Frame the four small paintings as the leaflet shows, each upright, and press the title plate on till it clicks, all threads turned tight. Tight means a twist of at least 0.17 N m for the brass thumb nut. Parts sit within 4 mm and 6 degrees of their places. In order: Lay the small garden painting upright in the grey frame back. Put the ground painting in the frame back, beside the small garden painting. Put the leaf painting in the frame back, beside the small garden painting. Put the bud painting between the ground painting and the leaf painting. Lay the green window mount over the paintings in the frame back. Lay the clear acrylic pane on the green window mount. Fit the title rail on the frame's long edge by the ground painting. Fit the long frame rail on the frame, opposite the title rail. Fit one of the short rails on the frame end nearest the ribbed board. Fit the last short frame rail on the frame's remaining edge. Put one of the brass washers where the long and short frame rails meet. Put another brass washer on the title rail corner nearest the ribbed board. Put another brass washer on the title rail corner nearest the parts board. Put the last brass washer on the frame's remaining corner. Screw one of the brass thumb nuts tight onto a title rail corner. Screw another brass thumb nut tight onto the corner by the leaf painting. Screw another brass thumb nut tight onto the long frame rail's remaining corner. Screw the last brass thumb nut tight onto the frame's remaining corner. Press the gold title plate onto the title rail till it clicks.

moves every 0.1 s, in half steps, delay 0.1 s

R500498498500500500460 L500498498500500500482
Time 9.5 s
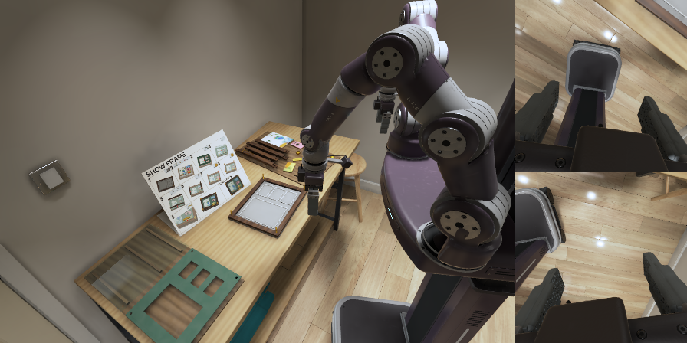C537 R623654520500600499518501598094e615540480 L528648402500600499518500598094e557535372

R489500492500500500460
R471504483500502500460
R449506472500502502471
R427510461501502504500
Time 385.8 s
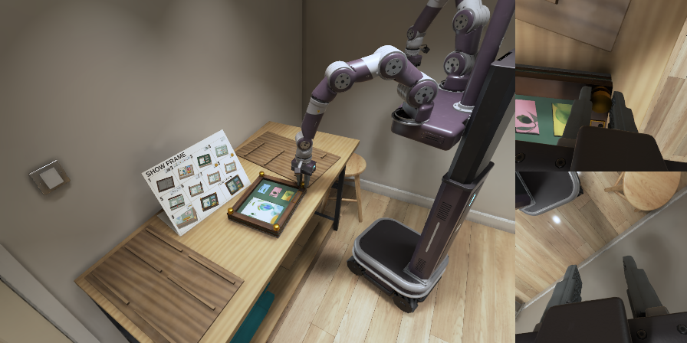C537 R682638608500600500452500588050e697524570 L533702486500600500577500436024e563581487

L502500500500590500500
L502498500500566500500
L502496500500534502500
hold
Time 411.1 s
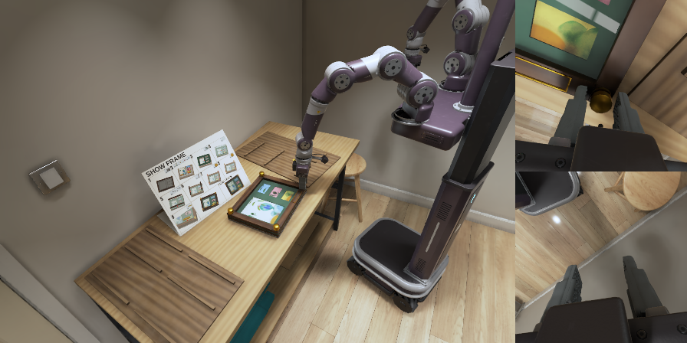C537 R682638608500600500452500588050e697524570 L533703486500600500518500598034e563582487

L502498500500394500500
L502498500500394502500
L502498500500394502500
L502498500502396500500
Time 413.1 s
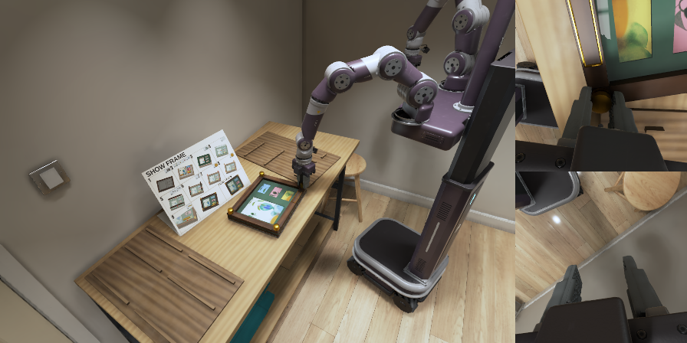C537 R682638608500600500452500588050e697524570 L533703486500600500444500583024e563582487

L502498500500610498500
L502498500498610500500
L502498500498610500500
L502498500498610500500
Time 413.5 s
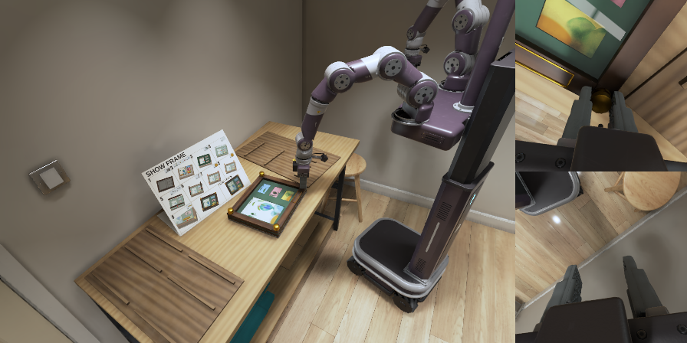C537 R682638608500600500452500588050e697524570 L533703487500600500525500597024e563582487

L502498500498608500500
L502498500498608500500
L502498500498610502500
L502498500500606502500
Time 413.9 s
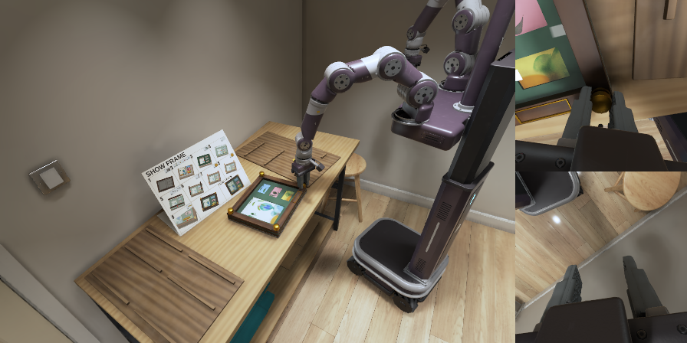C537 R682638608500600500452500588050e697524570 L533703487500600500589500546024e562582487

L502498500500590500500
L502498500498570500500
L502498500498540500490
L502498500500514500500
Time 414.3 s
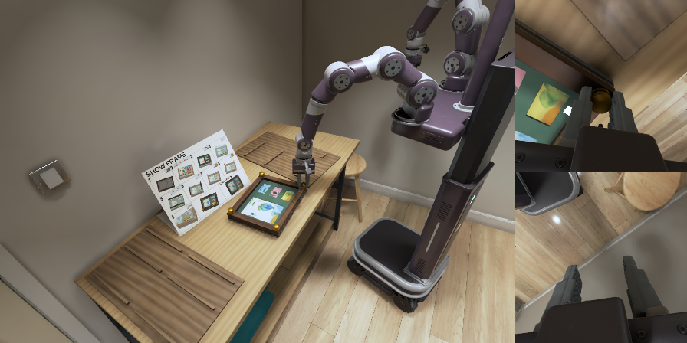C537 R682638608500600500452500588050e697524570 L533703487500600500599500487024e562582487

hold
L502498498
hold
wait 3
L502498498500514502500
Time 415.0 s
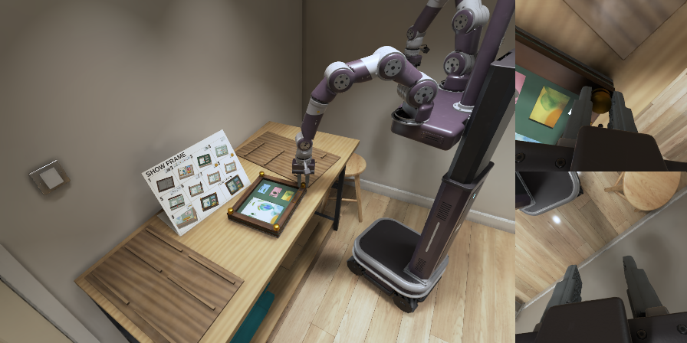C537 R682638608500600500452500588050e697524570 L533703487500600500599500484023e562582487

L502498498500530502500
L502498498500546500500
L502498500500556500500
L502498500500552500500
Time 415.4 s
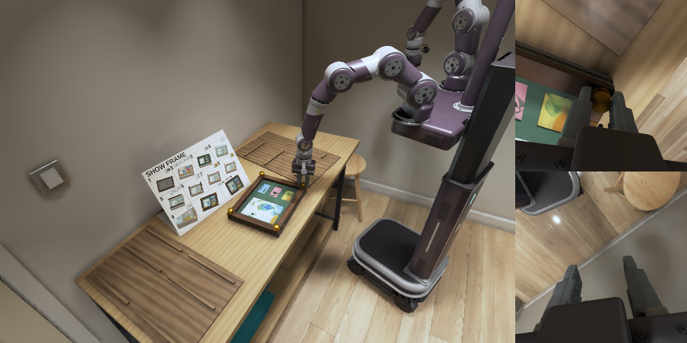C537 R682638608500600500452500587050e697524570 L533703486500600500594500465024e562582487

L502498500498540500500
L502498500500522500500
hold
L502498500500502502500
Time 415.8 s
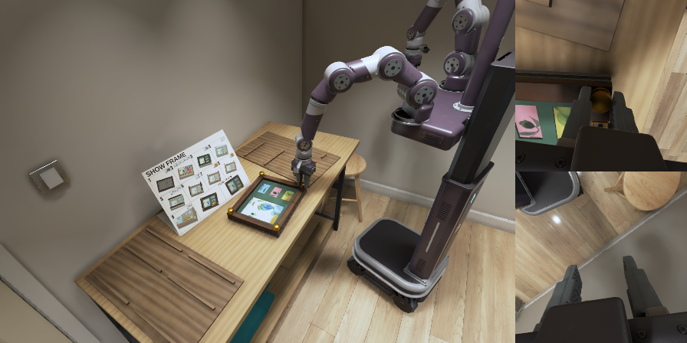C537 R682638608500600500452500587050e697524570 L533703486501600500579500439024e562582487

hold
hold
L502498500500512500500
L502498500500526500500
